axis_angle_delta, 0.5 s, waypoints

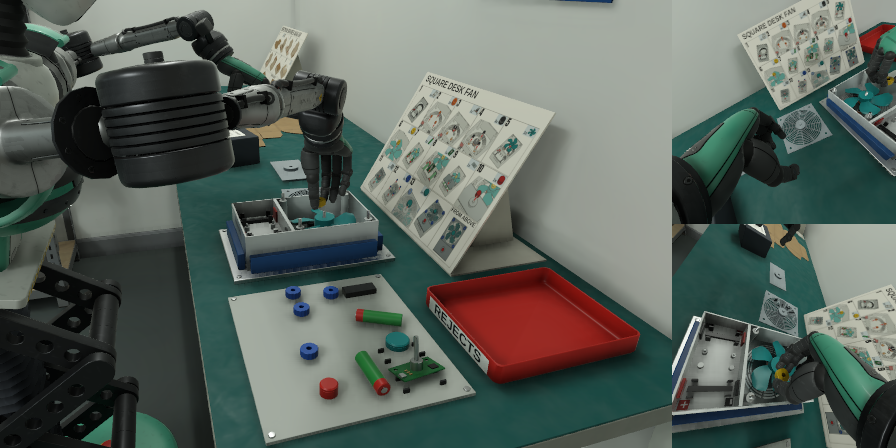R 519 -55 101, -2 -1 -100, 41 91 -1, 15, tips 15 31 124, 21 59 126, 4 63 125, -12 55 121, -28 57 110. L 465 243 169, -3 -29 -96, -99 10 0, 29, tips 15 -16 125, 15 -77 125, 6 -44 74, -10 -40 66, -21 -39 60. Base. Camera 288 -856 433, 29 86 -42, 95 -31 2

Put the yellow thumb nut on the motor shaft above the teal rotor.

right position: 2.0 3.1 -1.7; rotation: 0.02 -0.15 -0.99 4.9; gripper: 0.1; thumb: -0.1 0.7 -0.1; index: -0.1 -0.4 -0.1; middle: 0.0 -0.4 -0.1; ring: 0.0 0.0 0.0; little: 0.0 0.0 0.0
left position: 0.0 -0.1 0.0; rotation: -0.07 -0.06 1.00 0.5; gripper: 3.0; thumb: 0.0 0.0 0.0; index: 0.0 0.1 0.0; middle: 0.0 0.0 0.0; ring: 0.0 -0.1 -0.1; little: 0.1 0.0 0.0
base: 0.0 0.0 0.0
